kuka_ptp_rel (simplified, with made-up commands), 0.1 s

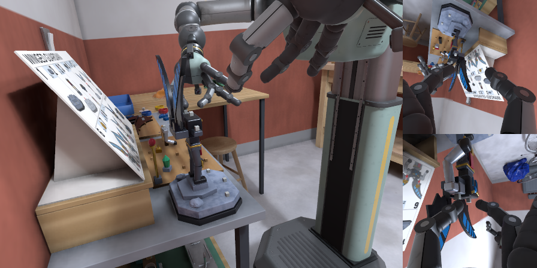R joints 92 33 -101 111 -25 -9 3, 549 110 224, 29 77 -57, -93 36 1, 18, tips 0 -19 145, 23 101 131, 0 17 146, -23 101 131. L joints 129 76 -121 95 -64 39 -36, 549 372 305, 26 -61 -75, 92 40 -1, 48, tips 0 33 145, 23 -102 129, 0 -32 147, -23 -102 129. Torso joints 746. Base. Camera 706 629 345, -29 -89 -34, -94 34 -8

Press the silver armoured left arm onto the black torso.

R: PTP_REL {A1 -0.02, A2 -0.05, A3 -0.01, A4 -0.05, A5 0.01, A6 -0.01, A7 -0.01}
R: GRIP(19.3)
L: PTP_REL {A1 -0.04, A2 -0.01, A3 -0.02, A4 -0.05, A5 0.03, A6 0.02, A7 -0.05}
L: GRIP(47.5)
